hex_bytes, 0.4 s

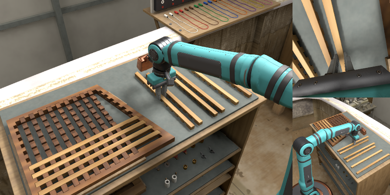R 48 753 838, 0 100 0, -83 0 -55, 17. Camera 788, -1 67 74, 100 2 0

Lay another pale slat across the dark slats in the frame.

8028ED62980580B904FF9
